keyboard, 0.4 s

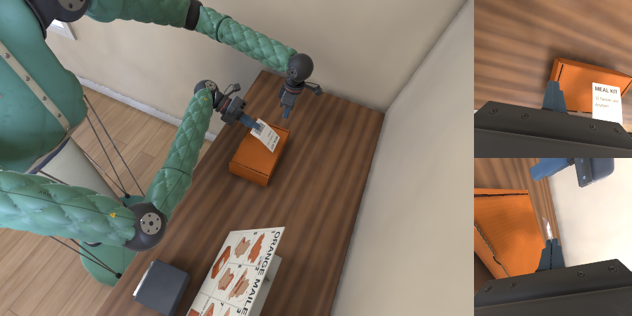R 92 772 617, 84 38 -39, 34 -93 -16, 0. L 214 804 704, -4 99 -10, -42 -11 -90, 0. Base. Camera 1801, 3 85 53, 100 -3 0

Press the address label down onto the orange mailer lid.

R> a1 f19
